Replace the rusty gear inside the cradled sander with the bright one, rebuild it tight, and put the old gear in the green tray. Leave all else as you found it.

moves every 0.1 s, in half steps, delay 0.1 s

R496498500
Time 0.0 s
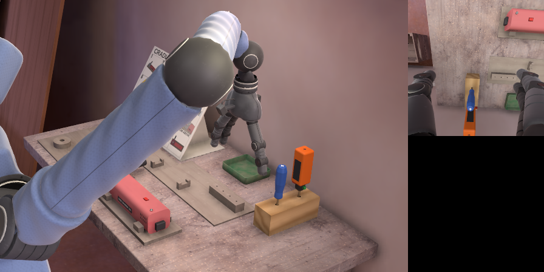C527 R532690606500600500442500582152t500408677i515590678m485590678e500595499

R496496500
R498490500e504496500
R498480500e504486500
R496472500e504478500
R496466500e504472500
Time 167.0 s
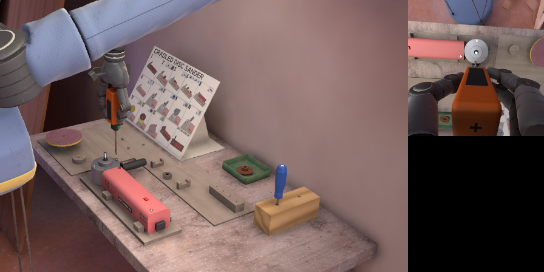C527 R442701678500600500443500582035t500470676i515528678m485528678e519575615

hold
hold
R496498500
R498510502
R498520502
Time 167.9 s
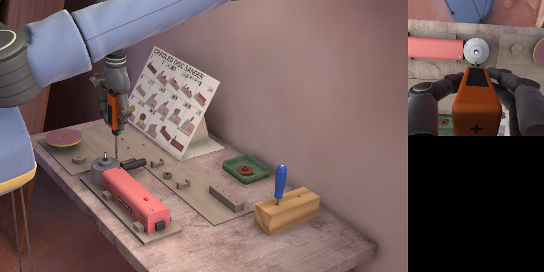C527 R442706679500600500443500582035t500470675i515528678m485528678e519578617

hold
hold
hold
Rt500528490i500475491
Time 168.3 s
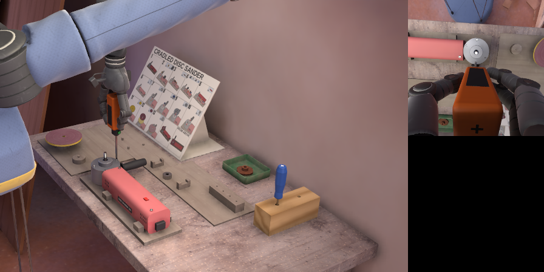C527 R442706679500600500443500582035t500471675i515528678m485528678e519578617

hold
hold
hold
hold
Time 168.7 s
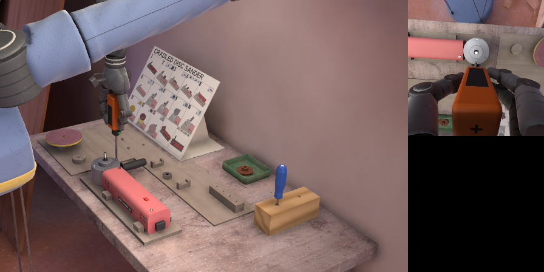C527 R442706679500600500443500582035t500470676i515528677m485528678e519578617

hold
hold
R496506500
hold
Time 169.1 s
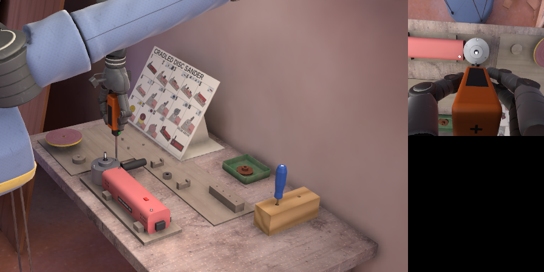C527 R442706679500600500443500582035t500470676i515528677m485528678e519579617

R496508498
hold
hold
hold
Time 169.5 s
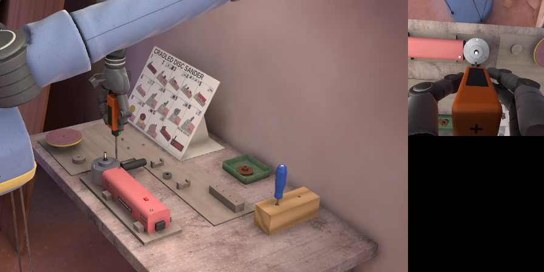C527 R442706679500600500443500582035t500470676i515528677m485528678e519579617

hold
hold
hold
hold
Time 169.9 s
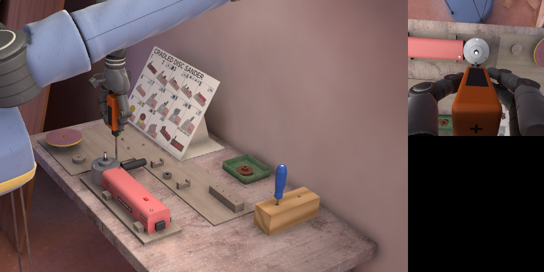C527 R442706679500600500443500582035t500470676i515528677m485528678e519579617

hold
R496508500
hold
hold
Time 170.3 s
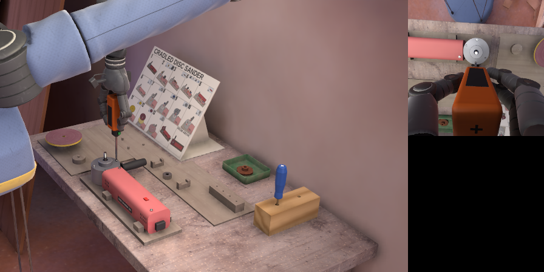C527 R442706679500600500443500582035t500470676i515528677m485528678e519579617

hold
hold
hold
hold
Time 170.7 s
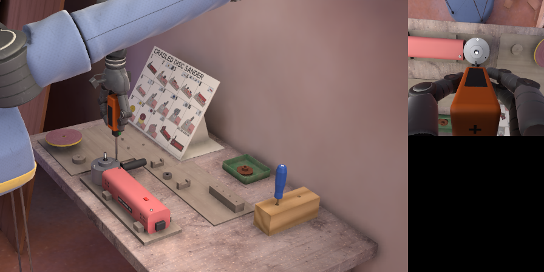C527 R442706679500600500442500581035t500470676i515527677m485528678e519579617

hold
hold
hold
R496508500
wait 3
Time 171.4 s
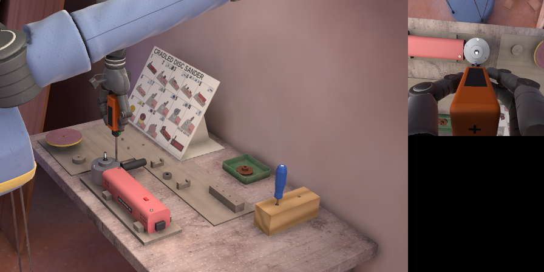C527 R442706679500600500441500581035t500470676i515527677m485528678e519579617

R496482500
R492458497
R473428484t500530487i500478492
R448406468e485436485
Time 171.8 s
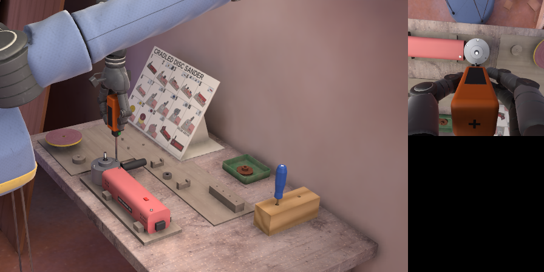C527 R440701678499600500442500581035t500470677i515527678m485528678e519575616

R424448449502502498500e477460512
R416504446e478500536
R443538466
R477546488
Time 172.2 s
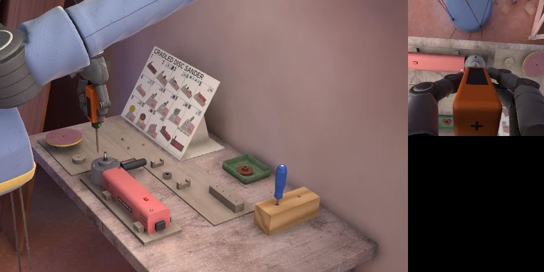C527 R426698668501600501442500582035t500470676i515528678m485528678e514571622

R496530498
hold
hold
hold
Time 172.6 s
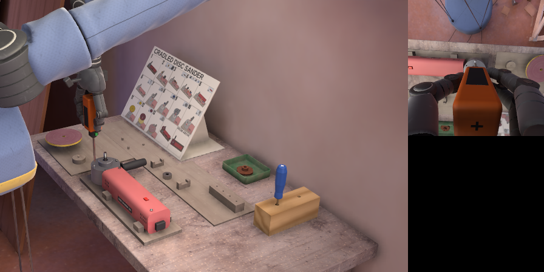C527 R426702668500600500443500582035t500470676i515528678m485528678e514575623

hold
hold
R498504500
R496512498
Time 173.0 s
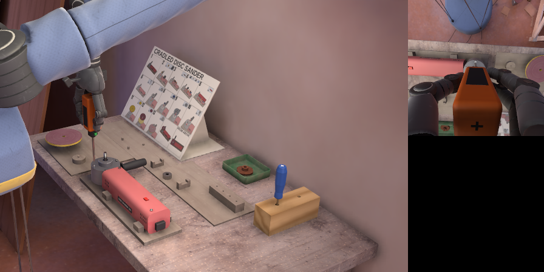C527 R426702668500600500443500582035t500470676i515528678m485528678e514575623

R494516498
R494512500
R496510500
R496508500
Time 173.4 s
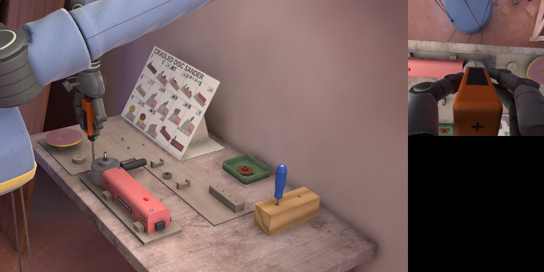C527 R425705668500600500443500582035t500470676i515528678m485528678e514578625

Rt500529489i500476492
hold
R498508498
hold
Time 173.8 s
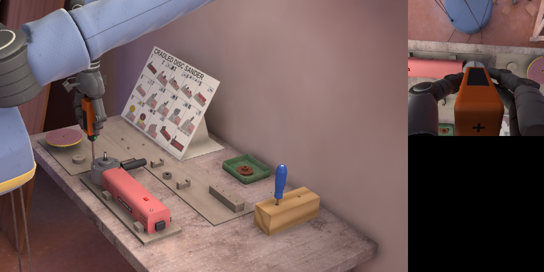C527 R425705668500600500443500582035t500470676i515528677m485528678e514578625

hold
hold
hold
hold
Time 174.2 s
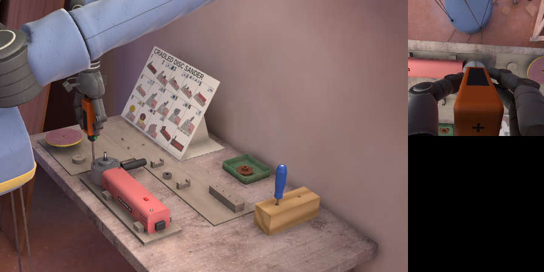C527 R425706668500600501443500582035t500470676i515528677m485528678e514578625

hold
hold
hold
hold
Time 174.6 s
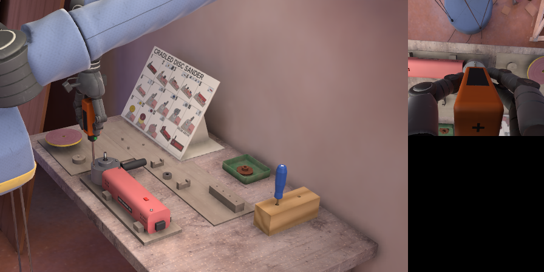C527 R425706668500600500443500582035t500470676i515528677m485528678e514578625

hold
hold
R496506498
hold
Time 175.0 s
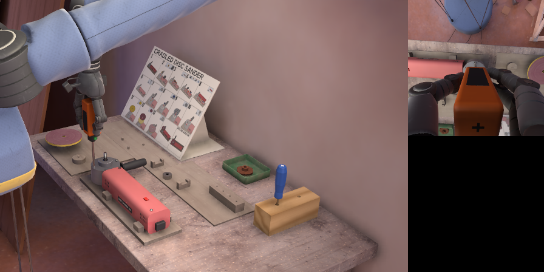C527 R425706668500600500443500582035t500470676i515528677m485528678e514579625

R496508500
hold
R498506498
hold
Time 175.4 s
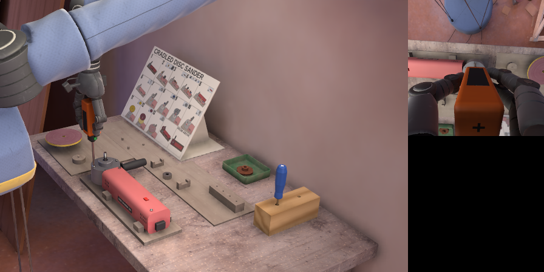C527 R425706668500600500443500582035t500470676i515528677m485528678e514579625

hold
hold
R496506498
R496508498
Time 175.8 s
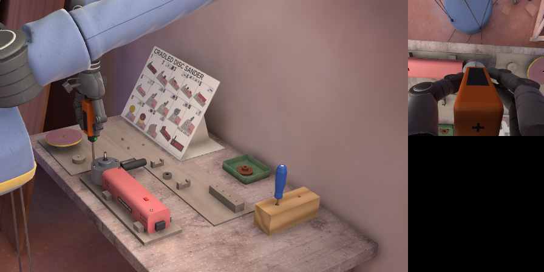C527 R425706668500600500443500582035t500470676i515528677m485528678e514579625

hold
hold
R498506500
hold
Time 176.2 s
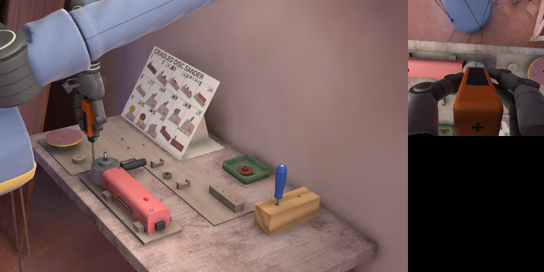C527 R425706668500600500442500582035t500470676i515528677m485528678e514579625

hold
R496506498
hold
R496506498
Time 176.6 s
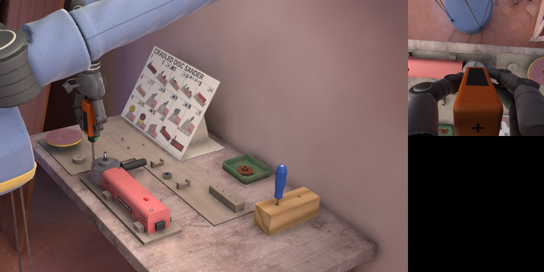C527 R426706668500600500442500581035t500470676i515527677m485528678e514579625

hold
R496508498
hold
hold
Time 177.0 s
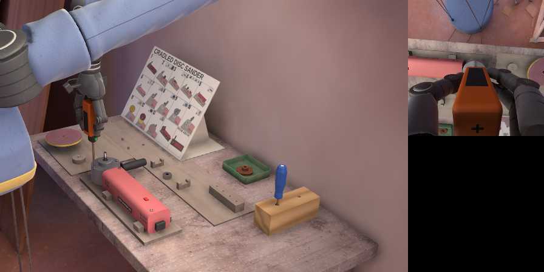C527 R426706668500600500441500581035t500470676i515527677m485529678e515579625

R496480498
R500452498
R520420495
R545394489e524426410
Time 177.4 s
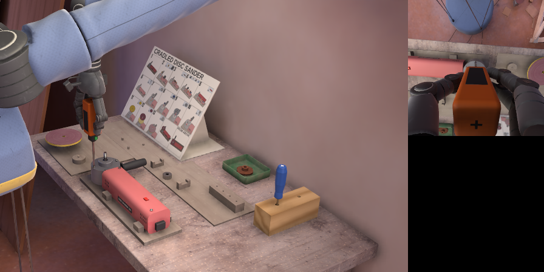C527 R428699668500600500442500581035t500470677i515528678m485529678e516574620

R583436478e540460391
R612478474e555498378
R627498475e555516376
R629498477e547516378
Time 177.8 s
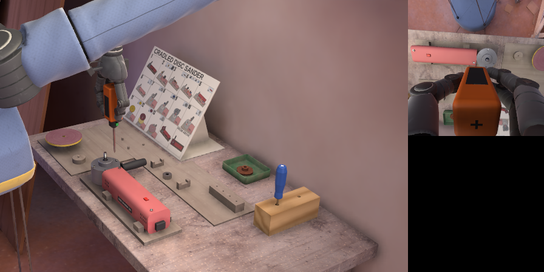C527 R449691663500600501442499582035t500470677i515528678m485529678e526570596

R625496475e540514381
R622494471e532518387
R622494471e526516390
R622494473e519516400
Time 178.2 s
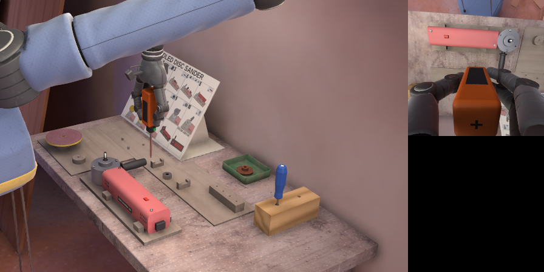C527 R473691658499600501442499582035t500470677i515528678m485529678e532572577

R625494475e515516407
R627494475e510516417
R627496475e509516423
R624496473500500498500e503508432
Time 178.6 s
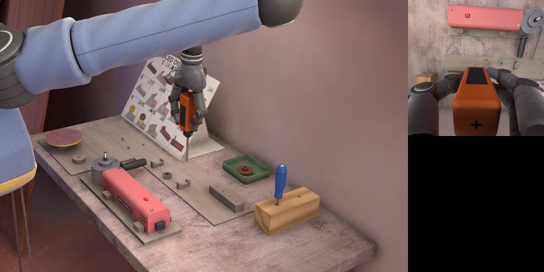C527 R505691652499600501443499582035t500470677i515528678m485529678e537576553

R624494473e492480448
R625492475500502498500e493484456
R625492477e497498464
R626494473500500498500e502512468
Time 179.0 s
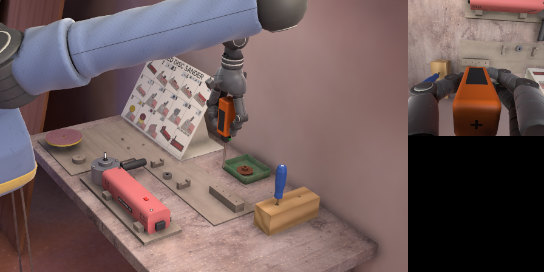C527 R528691648498600501443499582035t500470677i515528678m485528678e536574545

R626494473e501508480
R627494475e501508490
R625496475e504512500
R621502475e505512508
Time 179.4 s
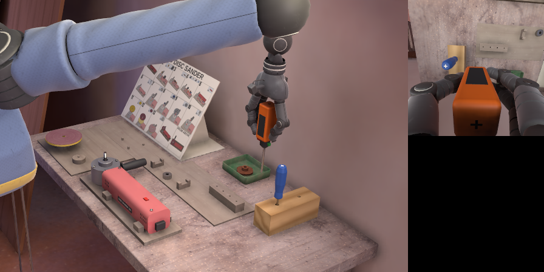C527 R559691642498600501443498582035t500470677i515528678m485528678e536576539

R611520478e509524515
R593536483e513542519
R559546490e513542517
R526544496e509532513
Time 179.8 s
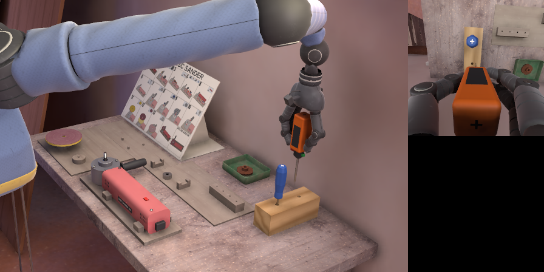C527 R580699638498600500443498582035t500470677i515528678m485528678e538582541

R504524502
hold
hold
hold
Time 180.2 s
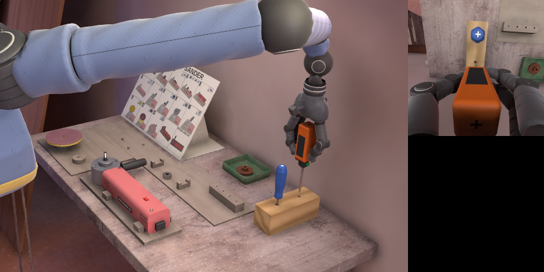C527 R581703638499600501443499582035t500470677i515528678m485528678e538584542

hold
hold
R498502498
R498508498
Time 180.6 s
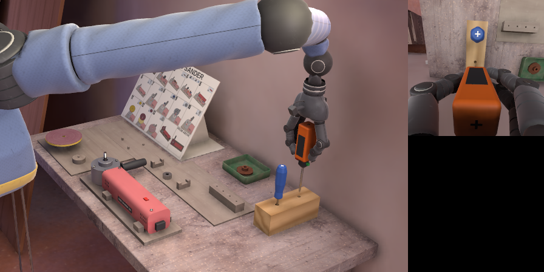C527 R581703638499600501443499582035t500470677i515528678m485528678e539584542

R496512498
R496512498
R496518498
R498526500
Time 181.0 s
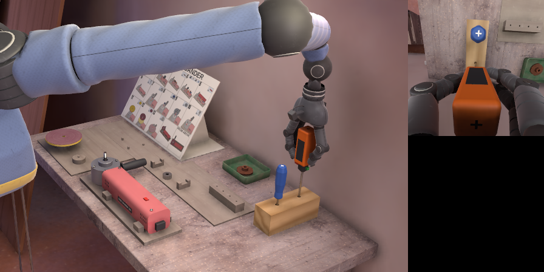C527 R581708637499600501443499582035t500470677i515528678m485528678e539587542

R498542500
R496554500e507528514
R496552500t500530487i500477491m500476491e507530516
R496542500t500523491i500482494m500481494e509540509
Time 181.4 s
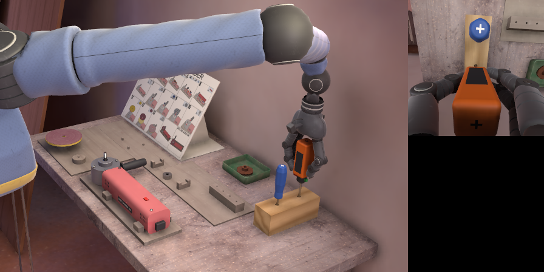C527 R581719638499600500443499582035t500470676i515528678m485529678e540591544

R496522498t500508498i500494499m500494499
R496504498t500499500i500501500m500501500
Rt500498500i500502500m500502500
Rt500497500i500503500m500503500
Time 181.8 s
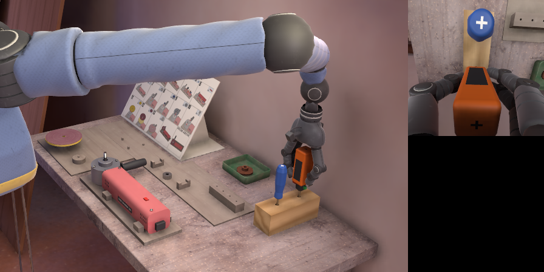C527 R581722637499600501443499582040t500468677i515530679m485531679e541595544

Rt500496500i500504500m500504500
Rt500495500i500506500m500505500
Rt500497500i500504500
hold
